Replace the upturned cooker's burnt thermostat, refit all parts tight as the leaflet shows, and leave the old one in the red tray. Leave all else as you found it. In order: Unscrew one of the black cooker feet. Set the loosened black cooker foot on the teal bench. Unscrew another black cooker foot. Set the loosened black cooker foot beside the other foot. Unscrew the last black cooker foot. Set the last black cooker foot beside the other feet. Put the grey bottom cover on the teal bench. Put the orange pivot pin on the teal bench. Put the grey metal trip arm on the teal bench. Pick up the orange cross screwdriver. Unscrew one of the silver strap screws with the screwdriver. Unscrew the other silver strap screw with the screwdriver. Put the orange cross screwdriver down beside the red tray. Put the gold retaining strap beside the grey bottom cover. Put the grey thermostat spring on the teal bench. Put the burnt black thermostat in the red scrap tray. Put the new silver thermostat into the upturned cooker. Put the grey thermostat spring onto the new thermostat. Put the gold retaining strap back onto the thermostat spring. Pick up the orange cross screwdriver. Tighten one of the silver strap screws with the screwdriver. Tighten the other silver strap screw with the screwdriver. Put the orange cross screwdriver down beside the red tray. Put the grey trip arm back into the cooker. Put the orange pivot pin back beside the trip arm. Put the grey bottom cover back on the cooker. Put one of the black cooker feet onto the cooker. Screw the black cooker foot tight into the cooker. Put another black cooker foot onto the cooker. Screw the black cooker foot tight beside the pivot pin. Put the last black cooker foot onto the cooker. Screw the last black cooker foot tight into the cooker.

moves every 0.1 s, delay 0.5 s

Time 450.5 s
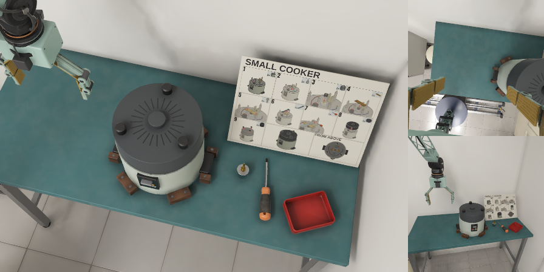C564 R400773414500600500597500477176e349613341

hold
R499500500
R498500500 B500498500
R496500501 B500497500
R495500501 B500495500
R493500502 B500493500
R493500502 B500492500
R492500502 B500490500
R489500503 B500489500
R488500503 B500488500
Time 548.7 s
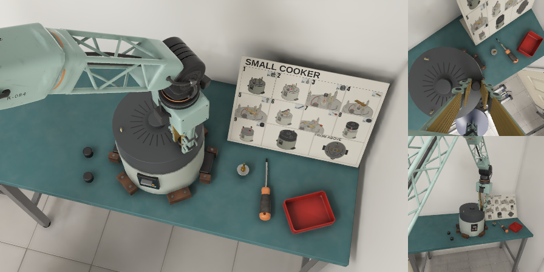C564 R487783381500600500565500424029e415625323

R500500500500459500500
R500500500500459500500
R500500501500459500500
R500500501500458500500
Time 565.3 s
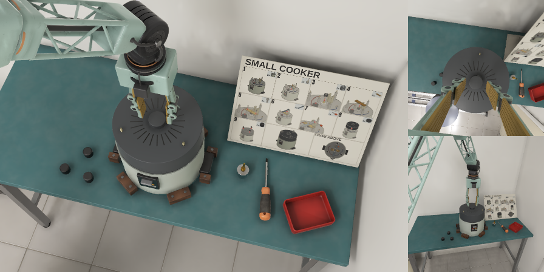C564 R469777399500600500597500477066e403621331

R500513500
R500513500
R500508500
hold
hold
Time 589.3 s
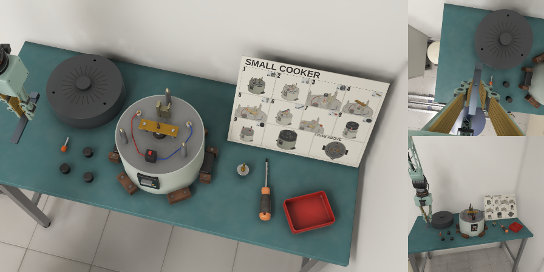C564 R368810415501600500597499477021e354621357

R499535501
R501521500
R501508499
hold
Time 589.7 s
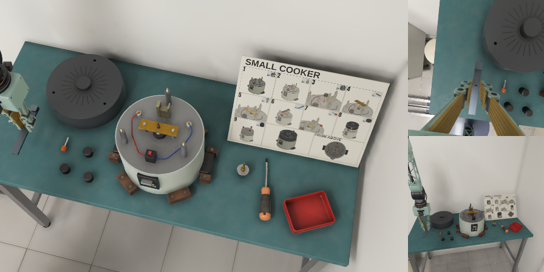C564 R361833417500600500597500477021e352636373

hold
R500503501500500500514
hold
hold
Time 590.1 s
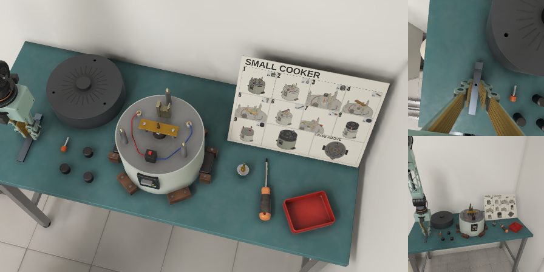C564 R361845417500600501597500477021e354648382

hold
hold
hold
hold
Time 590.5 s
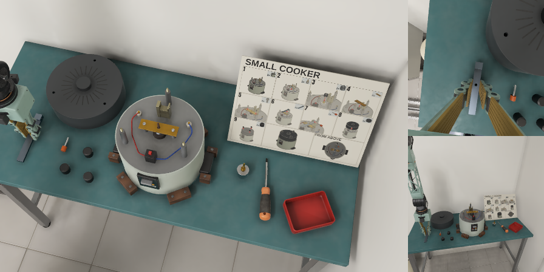C564 R361845417500600501597500477021e354648382

hold
R501490500
R501476500
R502460499
R503452499500500500521
R507447497
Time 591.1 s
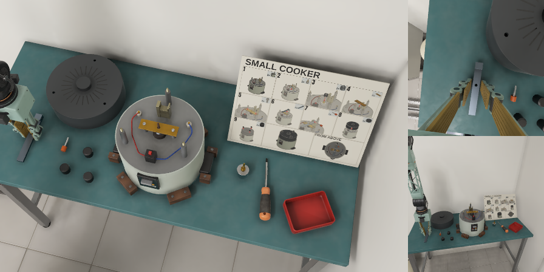C564 R361845417500600501597500477034e354648382

R511445496
R516447495
R521449494
R527452492
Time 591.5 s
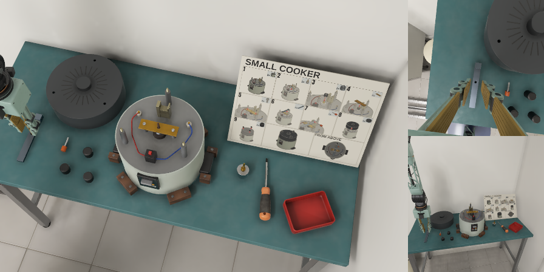C564 R361834417500600502597500477035e353640376

R531454490
R536458489
R540462489
R544467488
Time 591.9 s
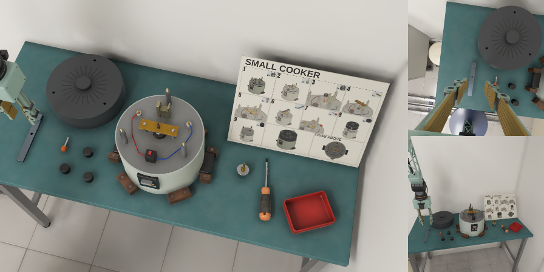C564 R366811415500600503597500477056e353624361

R546470486499499499500
R549474485
R550477485498499499500
R551482485498498499500
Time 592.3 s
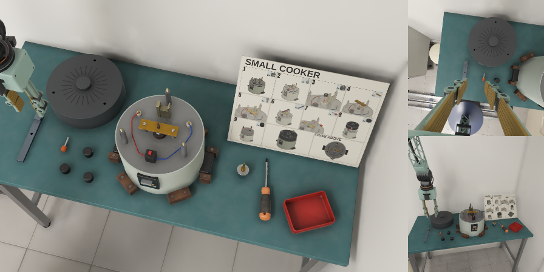C564 R380792411500600503597501477056e358612345

R552484485
R553486484499499498500
R554488484499499498500
R554491484499498499500
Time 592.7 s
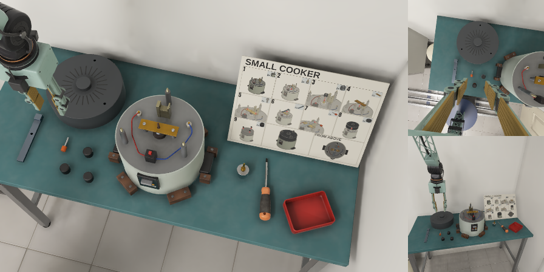C564 R399779405499600503598501478056e365607333

R555493484
R555495484499499498500
R554495483499499498500
R554497483499498498500
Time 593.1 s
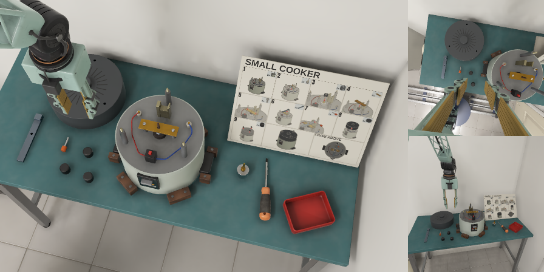C564 R421772399499600502598501481056e375606326

R555499484
R555500484499499498500
R555502484499499498500
R555504484499498498500
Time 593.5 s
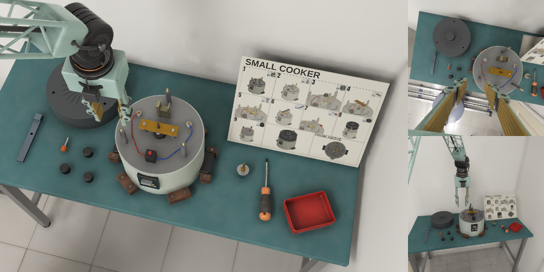C564 R444769392499600502599502483056e386608322

R554505483
R555507484500499498500
R554509483500499498500
R554511484500498498500
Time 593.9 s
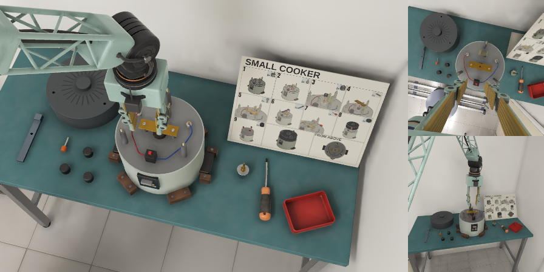C564 R467768385498600501599502486056e398612319

R553514484
R553518484499499497500
R552522485499499497500
R549526486500498498500
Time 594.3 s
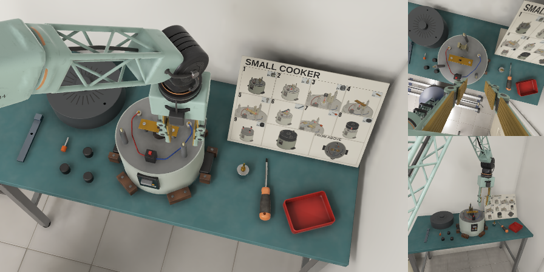C564 R490770378498600501599502488056e411619318

R547529486
R544534486
R541539488500500497500
R537544490
